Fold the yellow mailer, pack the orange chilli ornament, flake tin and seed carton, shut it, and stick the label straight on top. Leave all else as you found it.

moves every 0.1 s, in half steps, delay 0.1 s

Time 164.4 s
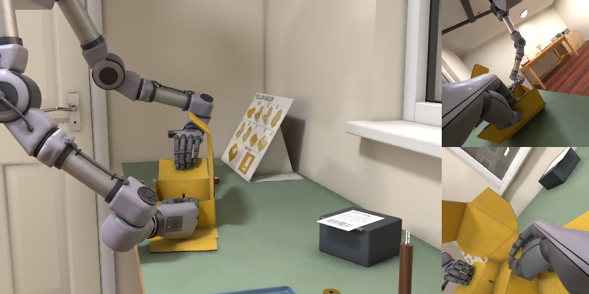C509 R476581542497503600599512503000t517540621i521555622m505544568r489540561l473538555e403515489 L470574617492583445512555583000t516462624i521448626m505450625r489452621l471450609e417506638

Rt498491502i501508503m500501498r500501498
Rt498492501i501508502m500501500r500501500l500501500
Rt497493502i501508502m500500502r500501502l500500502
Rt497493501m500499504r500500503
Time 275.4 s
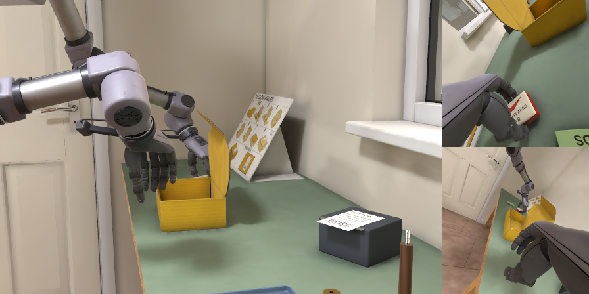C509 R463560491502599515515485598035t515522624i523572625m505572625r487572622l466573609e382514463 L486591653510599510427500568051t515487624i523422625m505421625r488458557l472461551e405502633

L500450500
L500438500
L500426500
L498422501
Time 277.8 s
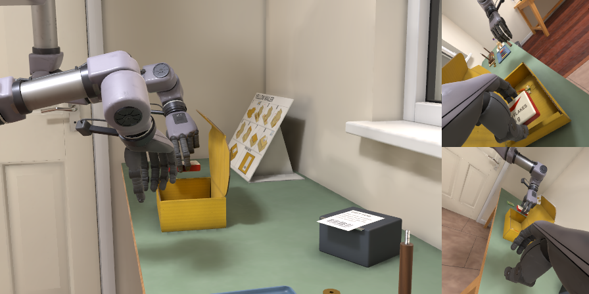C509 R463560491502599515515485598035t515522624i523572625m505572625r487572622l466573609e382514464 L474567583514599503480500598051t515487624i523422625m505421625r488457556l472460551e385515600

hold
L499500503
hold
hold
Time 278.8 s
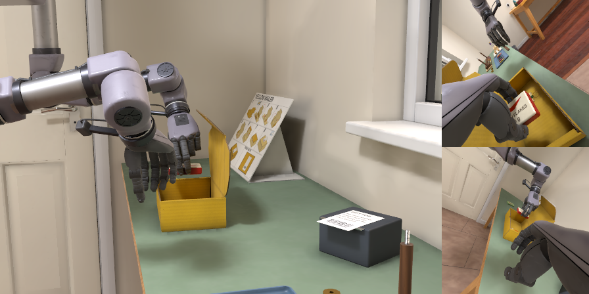C509 R463560491502599515515485598035t515522624i523572625m505572625r487572622l466573609e382514463 L475567578514599502484500599051t515487624i523422625m505421625r488457556l472460551e388516590

L503580498
L504576500
L505570501
L505556501
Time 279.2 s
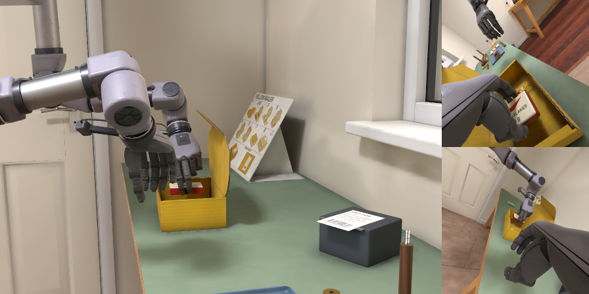C509 R463560491502599515515485598035t515522624i523572625m505572625r487572622l466573609e382514463 L475582578514599502484500599051t515487624i523422625m505421625r488457556l472460551e391516589

L503544501
L502530499
L500516500
hold
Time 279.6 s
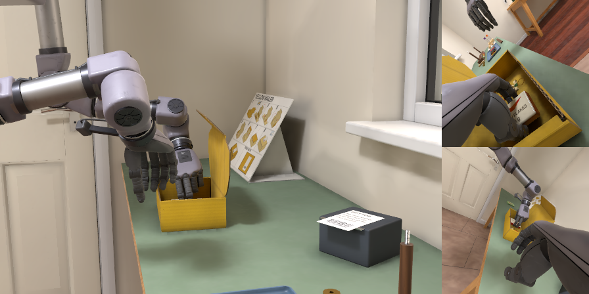C509 R463560491502599515515485598035t515522624i523572625m505572625r487572622l466573609e382514464 L476591578514599502484500599051t515487624i523422625m505421625r488457556l472460551e395516589

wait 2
Lt501494500i500503500m500503500
Lt500499500i500500501m500501500
Lt500501500i500499500m500499500
hold
L500502500t500501500i500499500m500499500
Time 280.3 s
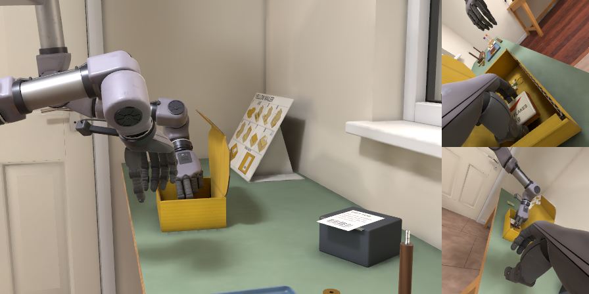C509 R463560491502599515515485598035t515522624i523572625m505572625r487572622l466573609e382514464 L476592578514599502484500599053t515489624i523421626m505420625r488457556l472460551e395516589

Li500498500m500498500
Lt500505500i501494500m500495500
Lt500505500i501491500m500494500r500502505l500501504
Lt500503500i501490500r500503506l501503505
Lr500502508l501502506
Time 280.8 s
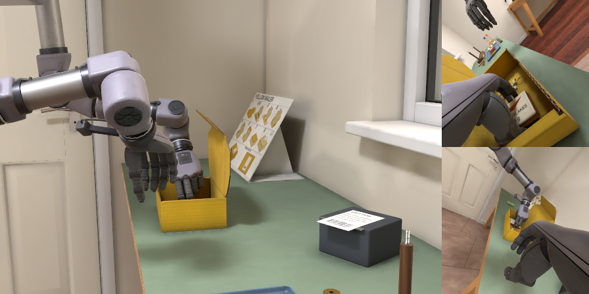C509 R463560491502599515515485598035t515522624i523572625m505572625r487572622l466573609e382514463 L476592578514599502484500599063t515493624i524415625m505415625r488459558l472461553e395516589

Li500495499m500499500r500501506l500501505
Lr500500504
Li500499500l500500502
Li500503501r500500501l500500501
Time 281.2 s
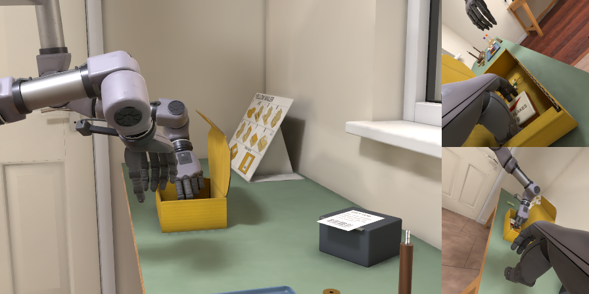C509 R463560491502599515515485598035t515522624i523572625m505572625r487572622l466573609e382514463 L476592578514599502484500599067t515493624i525409625m505413625r489460566l473462559e395516589

Li500504501l500500501
Li500505500
L500488500i500504500
L497464499i500504500
L495438499i500501500
L495418499i500499500
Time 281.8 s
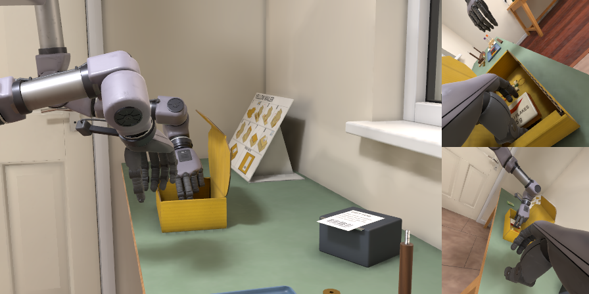C509 R463560491502599515515485598035t515522624i523572625m505572625r487572622l466573609e382514463 L476589578514599502484500599064t515493624i524414625m505413625r489460566l473462560e393516589

L495408499
L493402500
L493426500
L497462499
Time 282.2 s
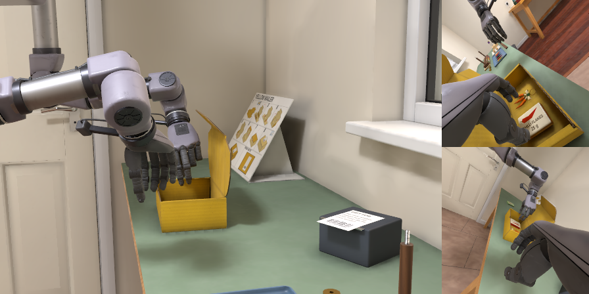C509 R463560491502599515515485598035t515522624i523572625m505572625r487572622l466573609e382514463 L474570578514599502484500599065t515493624i524413625m505413625r489460566l473462560e388516589

hold
hold
hold
hold
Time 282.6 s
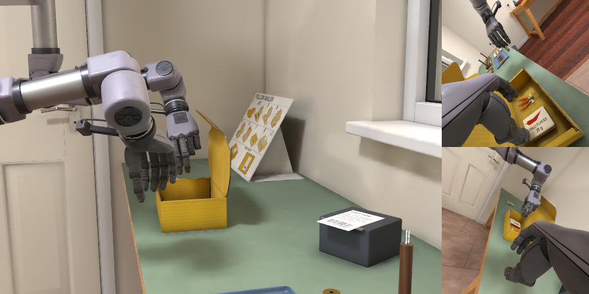C509 R463560491502599515515485598035t515522624i523572625m505572625r487572622l466573609e382514463 L474566577514599502484500599065t515493624i524413625m505413625r489460566l473462560e388516589

L492508545501496502500t500502500i500498500m500498500
L484514589500490500500t500505500i500496500m500495500
L478518618500488500500
L477520612500490500500i500497500
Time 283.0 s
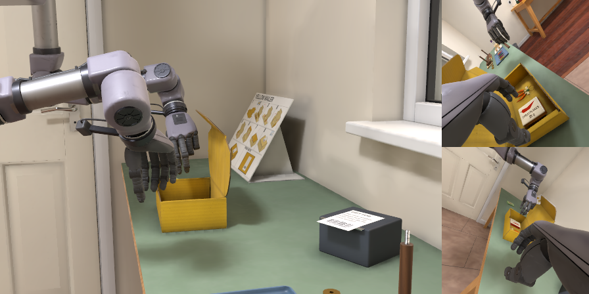C509 R463560491502599515515485598035t515522624i523572625m505572625r487572622l466573609e382514463 L472567589514599503480500598070t515496624i524411625m505410625r489460566l473462560e385515599

L478520611500490500500
L479520613500490500500
L479520613500490500500
L480520610500488500500
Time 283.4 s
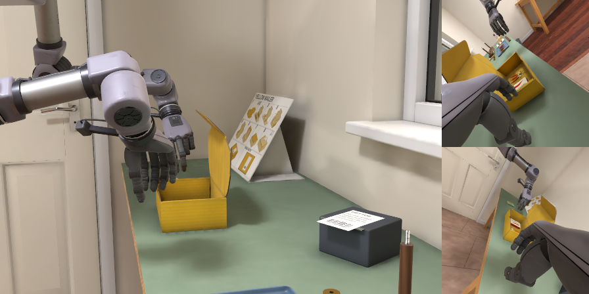C509 R463560491502599515515485598035t515522624i523572625m505572625r487572622l466573609e382514463 L468572612513599504473500596074t515498624i525409625m505409625r489460566l473462560e380507625

L480520610500488500500
L480520610500490500500
L479520608500490500500
L480522610502490499500
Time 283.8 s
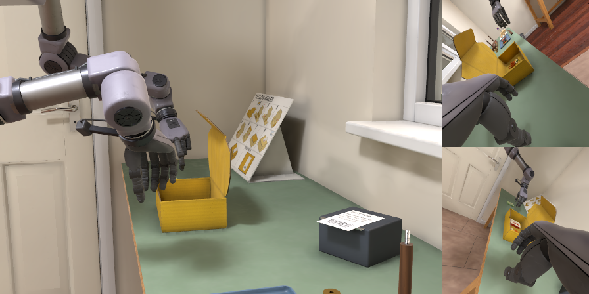C509 R463560491502599515515485598035t515522624i523572625m505572625r487572622l466573609e382514463 L464576635513599504466500594074t515498624i525409625m505409625r489460566l473462560e380496642

L480522610502490499500
L480520603500490500500
L487512564
L496504524
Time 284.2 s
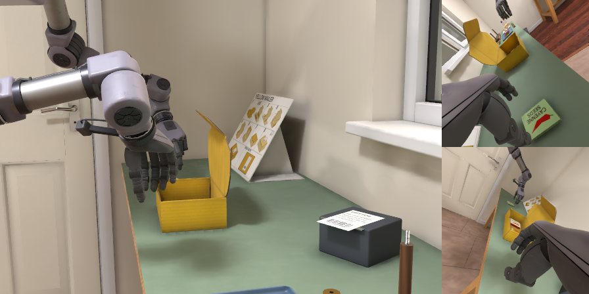C509 R463560491502599515515485598035t515522624i523572625m505572625r487572622l466573609e382514463 L460580657512599505459500591074t515498624i525409625m505409625r489460566l473462560e384489650

L500502500
hold
hold
hold
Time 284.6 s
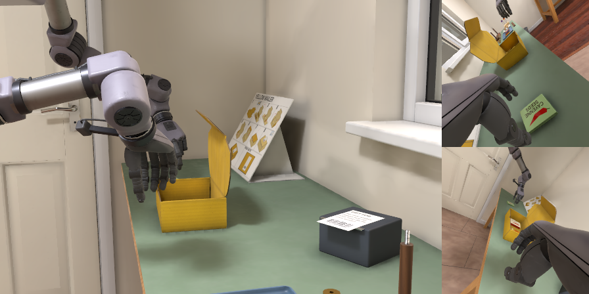C509 R463560491502599515515485598035t515522624i523572625m505572625r487572622l466573609e382514463 L460580658512599506459500591074t515498624i525409625m505409625r489460566l473462560e385489650

hold
L499500498
L501500497
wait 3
L486522492500498500500
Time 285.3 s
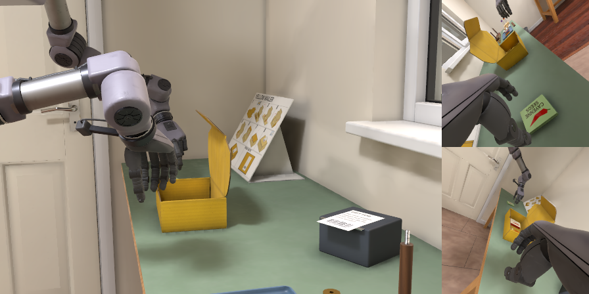C509 R463560491502599515515485598035t515522624i523572625m505572625r487572622l466573609e382514464 L460580657512599506459500591074t515498624i525409625m505409625r489460566l473462560e385489650

L473542486
L473550486500498500500
L486542492
L497536499
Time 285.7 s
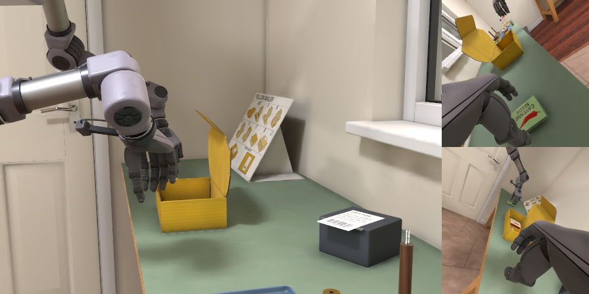C509 R463560491502599514515485598035t515522624i523572625m505572625r487572622l466573609e382514464 L456587655512599506458500591074t515498624i525409625m505409625r489460566l473462560e384492647

L499534498
L500522500
hold
hold
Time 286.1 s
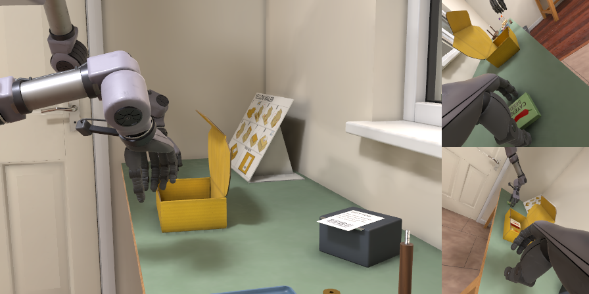C509 R463560491502599515515485598035t515522624i523572625m505572625r487572622l466573609e382514464 L455593655513599505458501591074t515498624i525408625m505409625r489460566l473462560e388495643

Lt500497500i500504500m500503500
Lt500495500i499506500m500505500
Lm500505500
Lt500495500i499507500m500505500
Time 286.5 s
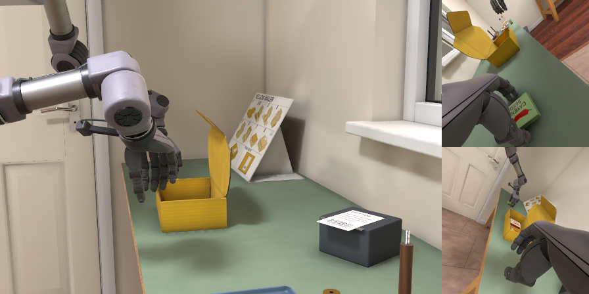C509 R463560491502599515515485598035t515522624i523572625m505572625r487572622l466573609e382514464 L456593655513599505458501591070t514496624i525409625m505412625r489460566l473462560e388495643

Lt501495500m500505500
Lt501495500m500505500
Lt501495500i499507501m500505500
Lt500495500m500505500
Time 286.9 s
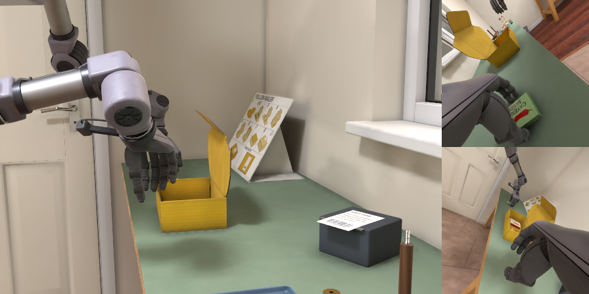C509 R463560491502599515515485598035t515522624i523572625m505572625r487572622l466573609e382514463 L456593655513599505458501591063t515492624i524410625m505418625r489460566l473462560e388496643

Lt500495500m500505500
Lt500495500m500505500
Lt500495500i499505500m500505500
Lt501500500m500502500
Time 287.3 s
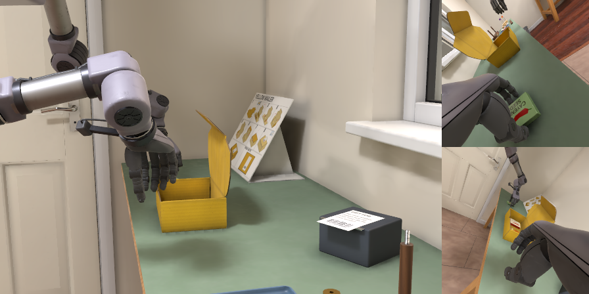C509 R463560491502599515515485598035t515522624i523572625m505572625r487572622l466573609e382514463 L456593655513599505458501591056t515488624i524411625m505423626r489460566l473462560e388495643

Lm500500499
Lt500497500i500502500m500502499
Lt500492500i500504501m500504499r500500497l500500498
hold
Lr500500497l500500497
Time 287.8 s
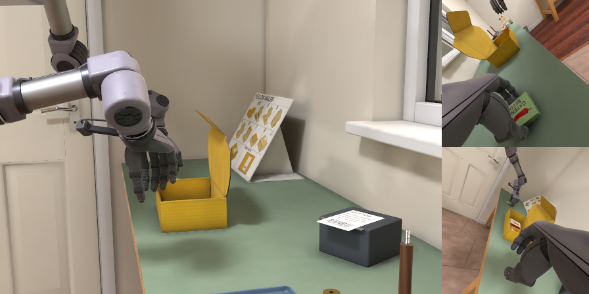C509 R463560491502599515515485598035t515522624i523572625m505572625r487572622l466573609e382514464 L456593655513599505458501591056t515488624i524411625m505424625r489460565l473462559e388495643

Lm500505499r500500497
Li500505500r500500497l500500498
hold
Lr500499497l500500498
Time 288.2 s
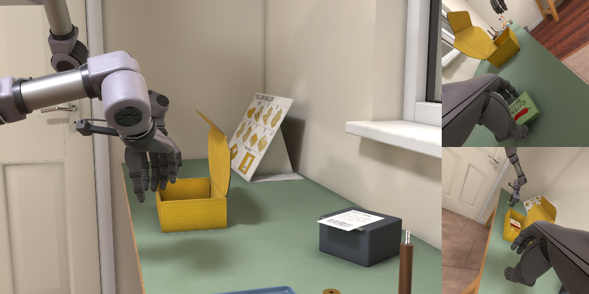C509 R463560491502599515515485598035t515522624i523572625m505572625r487572622l466573609e382514464 L456593655513599505458501591054t515487624i524411626m505423625r489460561l473462556e388495643

hold
Lm500506499l500500498
Lr500499499l500499498
L498498501
L498488501
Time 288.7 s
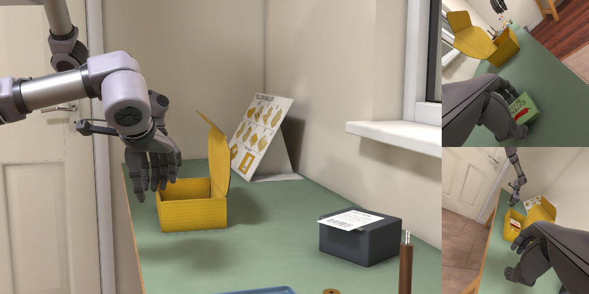C509 R463560491502599515515485598035t515522624i523572625m505572625r487572622l466573609e382514464 L456593655513599505458501591054t515487625i524411625m505424625r488459558l473462554e388495643

L499472503
L499456503
L501442502
L500432500
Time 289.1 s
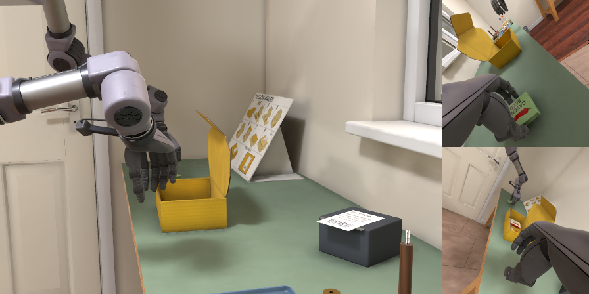C509 R463560491502599515515485598035t515522624i523572625m505572625r487572622l466573609e382514463 L455588655512599506458500591052t515487625i524416626m505424626r488458558l473461553e384492646

L500424500
L500422500
L500438500
L499468498t500493499i500502500m500506499r500499499l500499499
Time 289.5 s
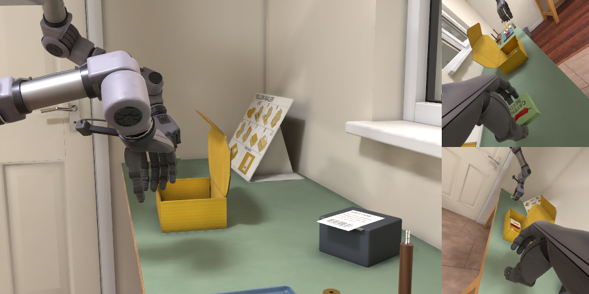C509 R463560491502599515515485598035t515522624i523572625m505572625r487572622l466573609e382514463 L455572655512599506458499591052t515486625i524416626m505424626r488458558l473461553e378479657

hold
hold
hold
L501500502
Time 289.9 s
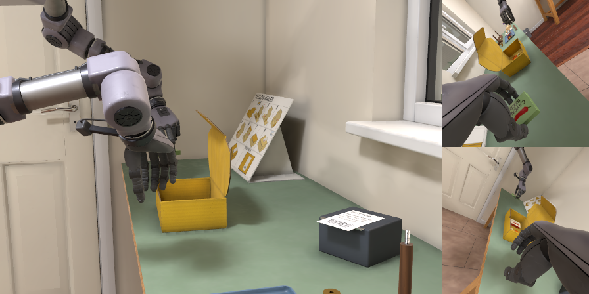C509 R463560491502599515515485598035t515522624i523572625m505572625r487572622l466573609e382514463 L455568655512599506458500591050t515486624i524417626m505424626r488457557l472460552e378474660

hold
L501500502
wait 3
L512500458500504500500
L521500415500508500500
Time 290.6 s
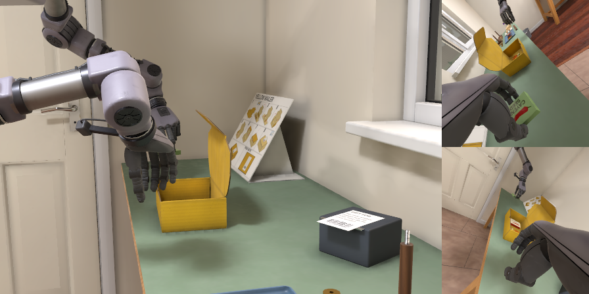C509 R463560491502599515515485598035t515522624i523572625m505572625r487572622l466573609e382514463 L455568655512599506458500591050t515486624i524417626m505424626r488457557l472460552e378474660

L527500390500510500500
L526498393500512500500
L528498395499512498500
L528498392499510498500
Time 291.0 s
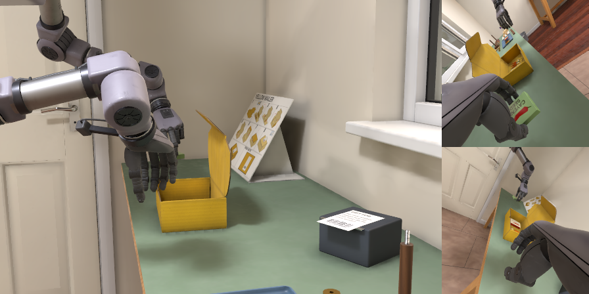C509 R463560491502599515515485598035t515522624i523572625m505572625r487572622l466573609e382514464 L460568636512599505464500593050t515486624i524417626m505424626r488457557l472460552e376485651

L527498390500510500500
L528498392500510500500
L528500395500512500500
L528500392500512500500
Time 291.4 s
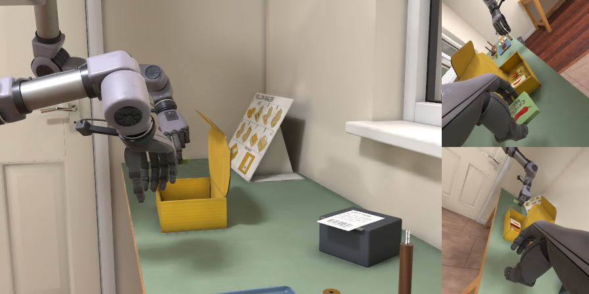C509 R463560491502599514515485598035t515522624i523572625m505572625r487572622l466573609e382514464 L466568614513599504471500596050t515486624i524417626m505424626r488457557l472460552e377502632

L527498390500512500500
L526498393500510500500
L526500393500510500500
L526500400500510500500
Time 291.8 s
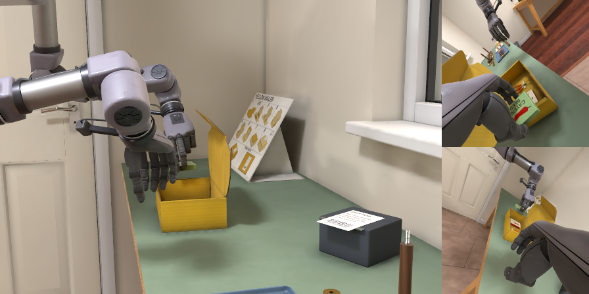C509 R463560491502599514515485598035t515522624i523572625m505572625r487572622l466573609e382514464 L471568591514599503479500598050t515486624i524417626m505424626r488457557l472460552e383514606

L517498436
L506498475
hold
hold
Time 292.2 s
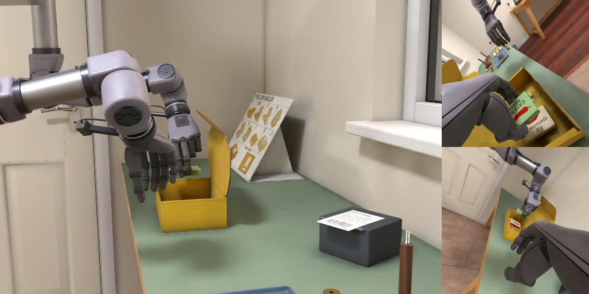C509 R463560491502599514515485598035t515522624i523572625m505572625r487572622l466573609e382514464 L475568577514599502484500599050t515486624i524417626m505424626r488457557l472460552e389516589

L498538492
L496572486
L497584488
L504572495500498500500
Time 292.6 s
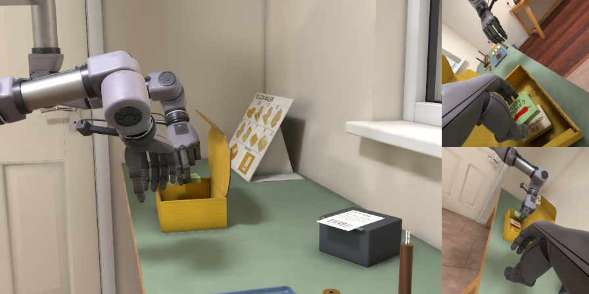C509 R463560491502599515515485598035t515522624i523572625m505572625r487572622l466573609e382514464 L474575576514599502484500599050t515486624i524417626m505424626r488457557l472460552e389516587

L505556501
L503536501
L501518502
hold
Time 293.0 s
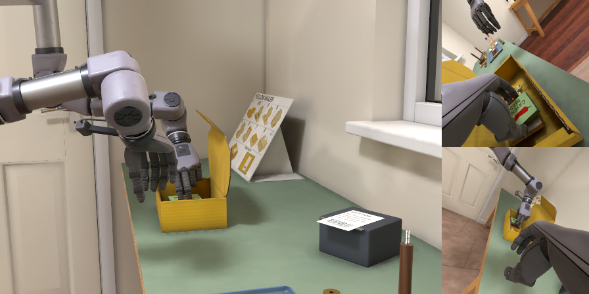C509 R463560491502599515515485598035t515522624i523572625m505572625r487572622l466573609e382514464 L475587576513599502483500599050t515486624i524417626m505424626r488457557l472460552e392516587

hold
L497504499t499495500m500505499
Lt500498500m500502500
Lt500501500m500499500
Li500499500
Lt500501500i500498500m500499500
L498504501t500502500m500499500
Lt500504500i500496500m500497500
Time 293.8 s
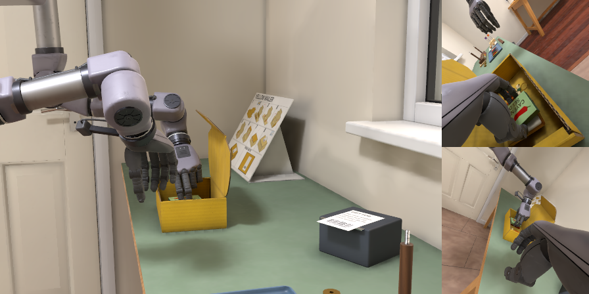C509 R463560491502599515515485598035t515522624i523572625m505572625r487572622l466573609e382514464 L475587576514599503483500598052t515486624i524416626m505422626r488457557l472460552e392516587

Lt500507500i500496500m500493499r500501503l500501502
Lt500508501i500497500m500493500r500501505l500501504
Lt500507501i500500499m500495500r500502506l500502505
Li500502500m500499500r500501505l500501505
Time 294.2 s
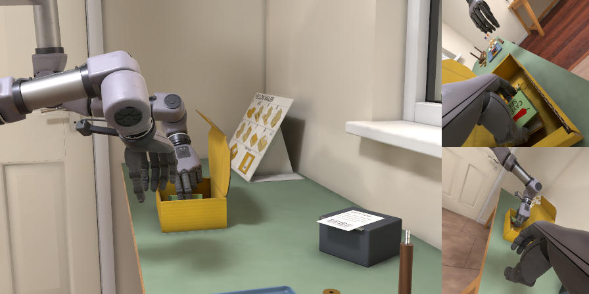C509 R463560491502599515515485598035t515522624i523572625m505572625r487572622l466573609e382514463 L475588576514599503483500598064t515493624i524412626m505415626r488458560l473461554e392516587

Lt500499500r500501504l500501504
Lt500497500
hold
L500496500r500500501
L497480499
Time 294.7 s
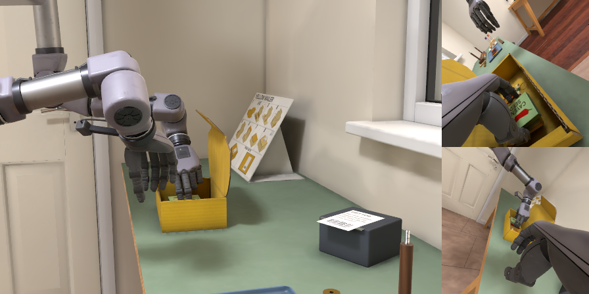C509 R463560491502599515515485598035t515522624i523572625m505572625r487572622l466573609e382514463 L475588576514599502483500598063t515493625i524414626m505415625r489460565l473463559e392516587

L497462499
L495442499
L495430499
L495424499
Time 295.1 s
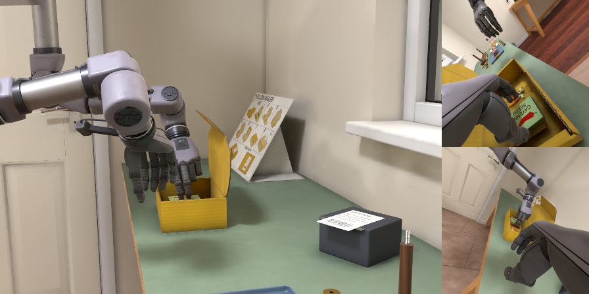C509 R463560491502599515515485598035t515522624i523572625m505572625r487572622l466573609e382514463 L474580576514599502483500598062t515492625i524414626m505415625r489460566l473463559e390516587

L495426499
L497452499
L497484499
hold
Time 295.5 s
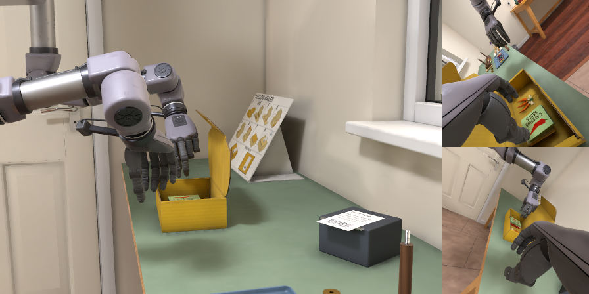C509 R463560491502599515515485598035t515522624i523572625m505572625r487572622l466573609e382514463 L473567575514599503483500598062t515492625i524414626m505415625r489460566l473463559e387516586

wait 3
Rt500499500i500502500
Rt500492502i501510502m500505501r500495498l500498500
Rt500480502i502520502m500517502r502478485l503485496
Rt500472499i503528499m500527501r502468464l506468480
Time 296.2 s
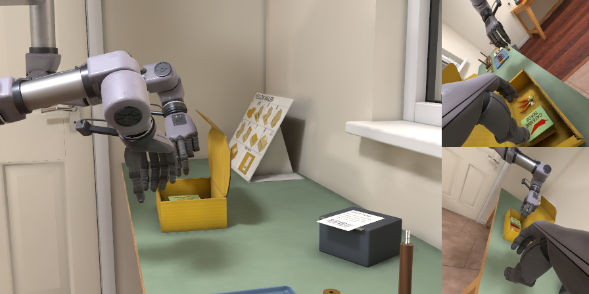C509 R463560491502599515515485598039t515520625i523575626m505573625r487571622l467573609e382514463 L473566575514599502483500598062t515492625i524414626m505415625r489460566l473463559e387516586

Rt500474497m500528499r501474455l506468462
Ri501514497m500519498r500490462l503481457
Rr500498481l501494472
Rr500499493
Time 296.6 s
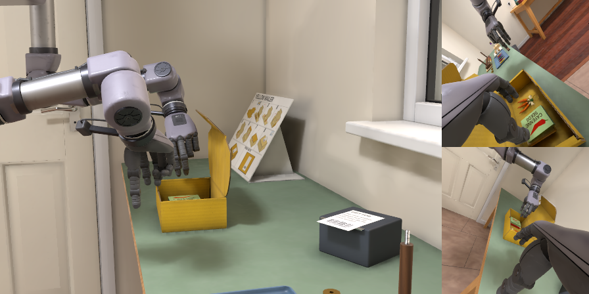C509 R463560491502599515515485598096t515490624i526603625m505604626r489539576l473537573e382514463 L473566575514599502483500598062t515492625i524414626m505415625r489460566l473463559e387516586

Rr500500496l500500495
R514500501504506507500t500503501i499494501m500496500l500501497 L499498498491494505500t500498500i500503500m500504500
R542502503512520521500t500507501i499491501m500493500 L493498492478480513500t500494500i499506500m500505500
R566504505518530534500t500510501i499489500m500490500 L490498492465470519500t500491500i500504500m500505500
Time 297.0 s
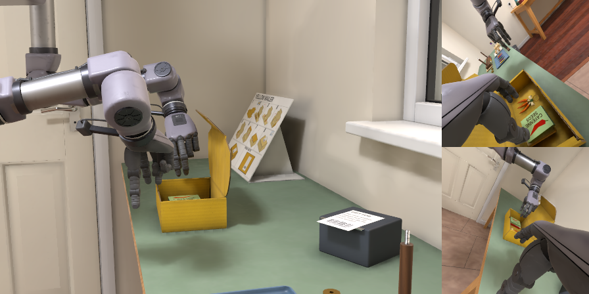C509 R463560491500599515517485597096t515488623i526604625m505606625r489539567l473537560e383514463 L473566575512599501481502598062t515492625i524415626m505415625r489460566l473463559e387516587

R570504504520532537500t500511501i499490500m500489500 L488498488461468521500t500496500i500505500m500505500
R570506504520532537500t500510500i499490500m500489500 L487498489460468522500t500497500i500505500m500505500
R569506503519534535500t500511500i499489500m500489500 L486500488459466520500i500501500m500501500
R568506504521534534500t500511500i499489500m500489500 L484502489460466519500t500493499i500503499m500503499r500500498l500500499
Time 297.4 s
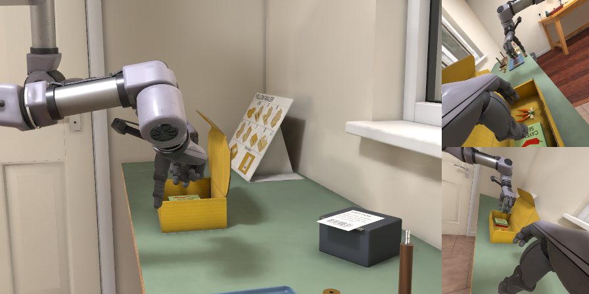C509 R477561492481593531542479588076t515501625i524590625m505593625r489540566l473537560e398514460 L470566572500597477459521589049t515485625i523421626m505422625r489460566l473463559e384515598

R568506504521534534500t500511500i499494500m500489500 L484502489461466521500t500498500i500501500m500501500r500501500l500500501
R568506501519532535500t500504500i500495500m500495500 L486500488461466521500t500498500i500503500m500502500l500499500
R567506502519532535500t500503500i500496500m500495500 L486500488461468521500t500501500i500501500m500500501r500500501l500500501
R565508503519532535500t500503500 L484502489459468520500
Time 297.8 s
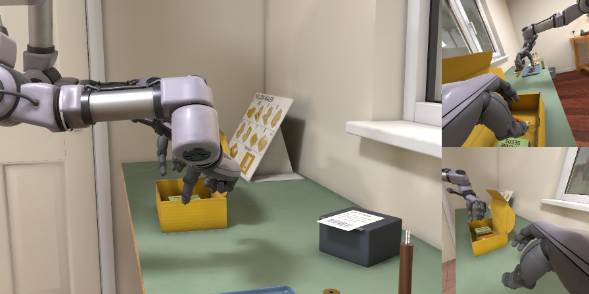C509 R490562494468581550566482572053t515513625i524580625m505580625r489540566l473537560e413512459 L467566568495587450435535567043t515482624i523424625m505424625r489460565l473462560e378513606

R565508503519534535500 L483504487459466520500i500499500m500499500
R566508505519534535500t500502500i500499500 L483504487461466521500
R563508504519532535500t500507499i500496499m500496499r500501498l500500499 L482502485461468521500
R551506504517526527500t500500499i500499500m500499500r500501500l500501500 L487502489468474517500
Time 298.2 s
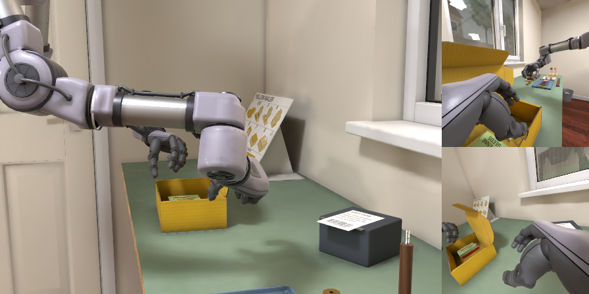C509 R503563495463563568585492553047t515515625i523577625m505578625r489540566l473537560e427508459 L463565565498569427417539539043t515482624i523424625m505424626r489460566l473463560e372511609

R526502501t500501500i500501500l500501500 L492502495484486508500
Rm500502501r500500501l500500501
L499500498500500500500
R500502500498500501500
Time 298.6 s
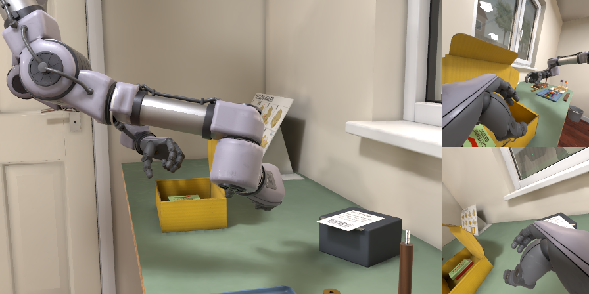C509 R510563496464553577591500542045t515517624i523577625m505577625r489541566l473538559e434504460 L462565563503557418410537523044t515482624i523424625m505423625r489460566l473463560e369510609

Rt500499500
hold
hold
hold
L499500498
